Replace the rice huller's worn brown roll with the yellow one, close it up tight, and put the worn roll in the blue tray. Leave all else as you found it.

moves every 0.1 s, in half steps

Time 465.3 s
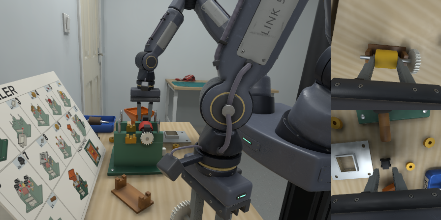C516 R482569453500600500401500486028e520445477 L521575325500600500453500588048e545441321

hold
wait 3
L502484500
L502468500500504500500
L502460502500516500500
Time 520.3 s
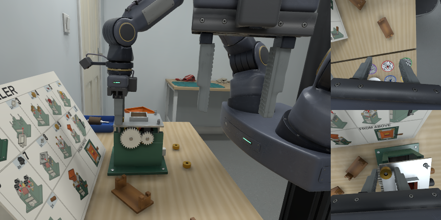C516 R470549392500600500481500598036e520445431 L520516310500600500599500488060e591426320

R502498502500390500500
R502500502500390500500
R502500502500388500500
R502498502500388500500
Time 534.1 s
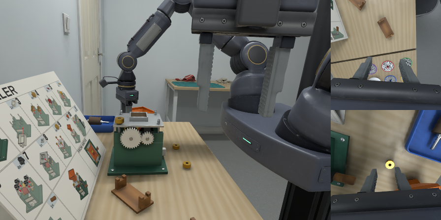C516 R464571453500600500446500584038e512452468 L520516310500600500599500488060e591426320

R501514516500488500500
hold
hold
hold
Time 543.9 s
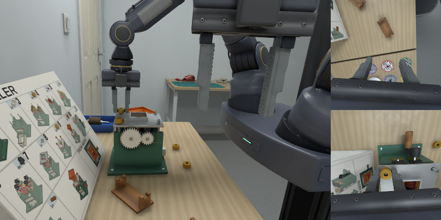C516 R467549414500600500600500509025e525440431 L520516310500600500599500488060e591426320

R502500500500608500500
R502500500500600500511
R502500500500556502500
R502500500500504500500
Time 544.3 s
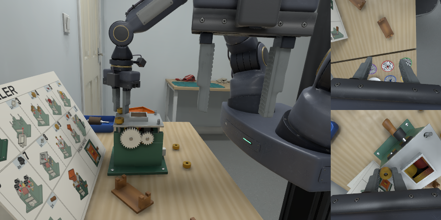C516 R467549414500600500585500447034e528441424 L520516310500600500599500488060e591426320

R502500504500448500500
R500498504500406500500
R500498502500390500500
R502498502500388500500
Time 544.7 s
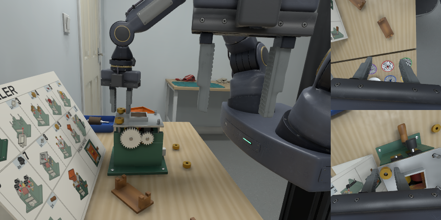C516 R467549414500600500599500490036e526441430 L520516310500600500599500488060e591426320

R502498502500386500500
R502498502500386500500
R502498502500386500500
R502498502500388500500
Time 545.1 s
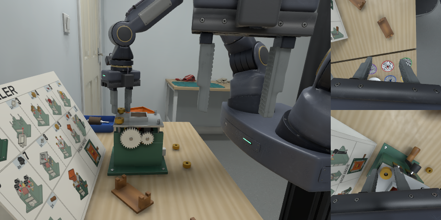C516 R467549414500600500566500575036e523440439 L520516310500600500599500488060e591426320

R502500502500390500500
R502500502500388500500
R502498500500388500500
R500498500500388500500
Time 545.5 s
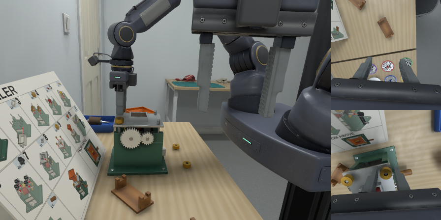C516 R467549414500600500490500599036e520442446 L520516310500600500599500488060e591426320

R500498500500386500500
R502500502500388500500
R502500502500386500500
R502500502500386500500
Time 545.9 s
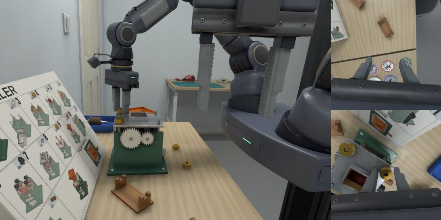C516 R467549414500600500419500559036e517444453 L520516310500600500599500488060e591426320

R502498502500386500500
R502498502500390500500
R502498500500388500500
R502500500500388500500
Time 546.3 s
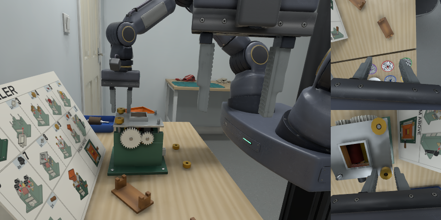C516 R467549414500600500401500490036e514447460 L520516310500600500599500488060e591426320

R502500500500388502500
R502498502500386502500
R502498502500386500500
R502500502500386500500
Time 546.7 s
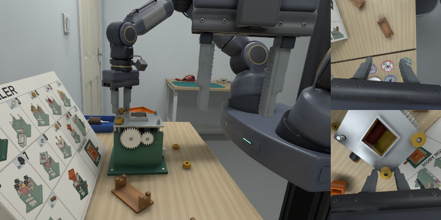C516 R467549414500600500450500413036e512451465 L520516310500600500599500488060e591426320

R500500500500388500500
R500498500500396500476
R502498502500442500500
R502500502500496500500
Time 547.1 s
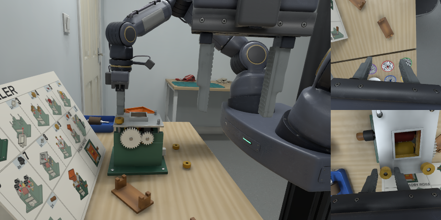C516 R467549414500600500515500401036e510454469 L520516310500600500599500488060e591426320

R502500500500552500500
R502498500500592500500e505488484
R502498500500608502500
R502498500500612502500
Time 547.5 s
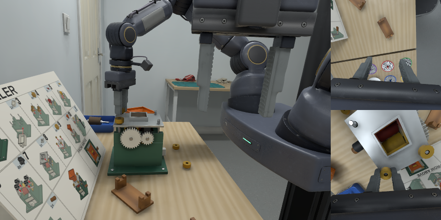C516 R467549414500600500460500408023e511452466 L520516310500600500599500488060e591426320

R502498500500614500500
R502498500500614500500
R502498500500614500500
R502498500500614500500
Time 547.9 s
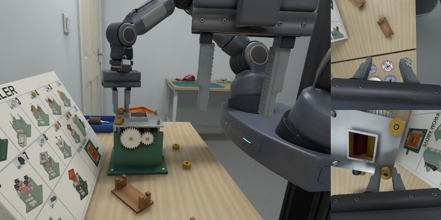C516 R467549414500600500405500469023e514448460 L520516310500600500599500488060e591426320

R502498500500612500500
R502498500500614500500
R502498500500612500500
R502498500500612500500
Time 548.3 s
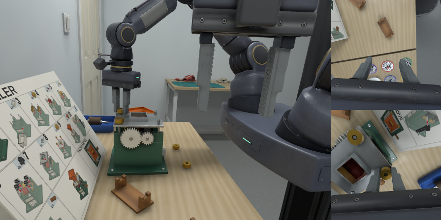C516 R467549414501600500413500549023e516445454 L520516310500600500599500488060e591426320

R502498500500614502500
R502498500500614502500
R502498500500612500500
R502498500500612500500
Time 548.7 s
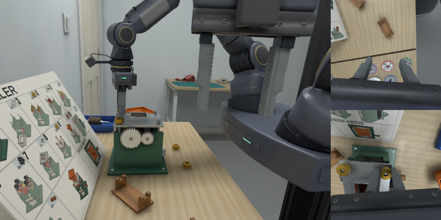C516 R467549414501600500479500598023e519442447 L520516310500600500599500488060e591426320

R502498500500612502500
R502498500500614502500
R502498500500612500500
R502498502500614500500
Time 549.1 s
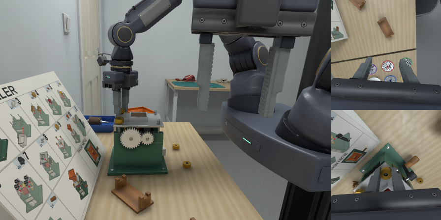C516 R467549414501600500558500581023e522441439 L520516310500600500599500488060e591426320

R502498502500612502500
R502498502500612500500
R502498502500612500500
R502498502500610502500
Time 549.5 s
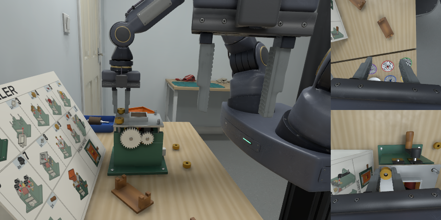C516 R467550414500600500599500511023e525441431 L520516310500600500599500488060e591426320

R502498502500610500500
R502498502500606500500e511506466
R502498502500568502500
R502498502500524500500
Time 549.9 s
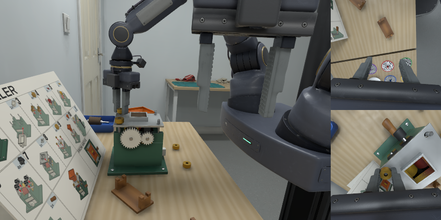C516 R467550414500600500584500445023e527441424 L520516310500600500599500488060e591426320

hold
hold
hold
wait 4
R504496504500494500513
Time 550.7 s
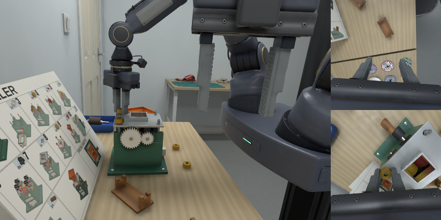C516 R467550414500600500583500444023e527442424 L520516310500600500599500488060e591426320

R504496504500480500500
R504496504500444500500
R502498502500408500500
R500500502500390500500
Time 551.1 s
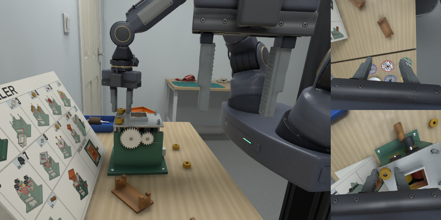C516 R467549414500600500599500489036e526441428 L520516310500600500599500488060e591426320

R500500502500386500500
R502498502500386500500
R502498500500388500500
R502498500500390500500
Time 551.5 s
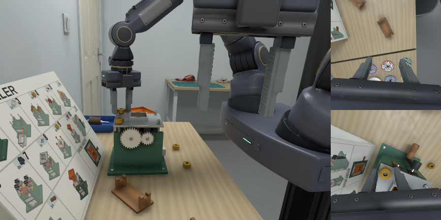C516 R467549414500600500574500567036e523440437 L520516310500600500599500488060e591426320

R502498502500388500500
R502500502500388500500
R502500502500386500500
R502498502500388500500
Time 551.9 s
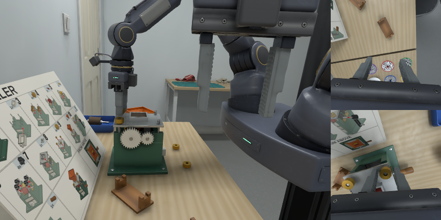C516 R467549414500600500499500600036e520441445 L520516310500600500599500488060e591426320

R502498502500390500500
R502498500500390500500
R502500500500388500500
R500500502500386500500
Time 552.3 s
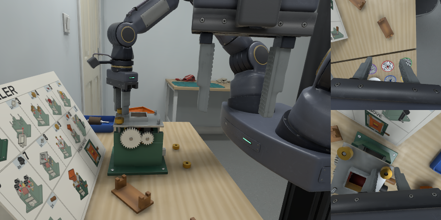C516 R467549414500600500426500567036e518443452 L520516310500600500599500488060e591426320

R500500502500386500500
R502498502500386500500
R502498500500388500500
R502498500500388500500
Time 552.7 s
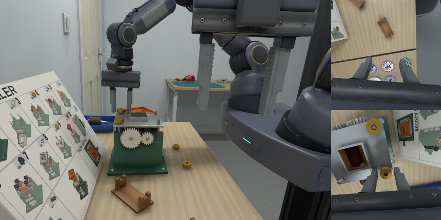C516 R467549414500600500401500490036e515446458 L520516310500600500599500488060e591426320

R502500502500390500500
R502498502500388500500
R502498502500388500500
R500498500500386500500
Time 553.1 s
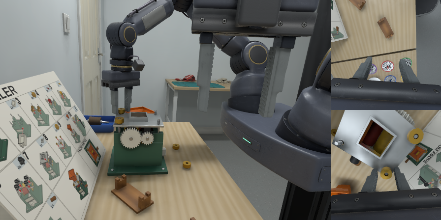C516 R467549414500600500441500419036e512450464 L520516310500600500599500488060e591426320

R502500500500388500500
R502500500500388502500
R502498502500394502476
R502498502500440500500
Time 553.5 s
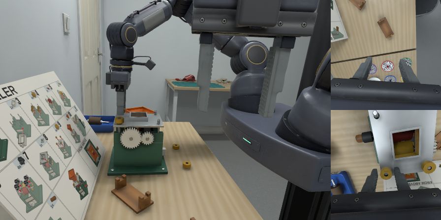C516 R467549414500600500514500401036e510454469 L520516310500600500599500488060e591426320

R502500502500496500500
R502500500500552500500
R502498500500592500500e505490486
R500498502500608500500
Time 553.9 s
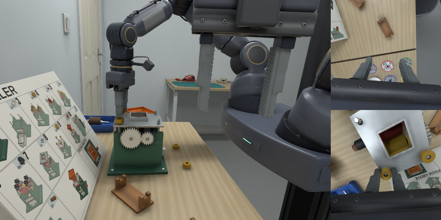C516 R467549414500600500479500402024e511453467 L520516310500600500599500488060e591426320

R500498502500612500500
R500498502500616500500
R502498504500614500500
R502498504500612500500
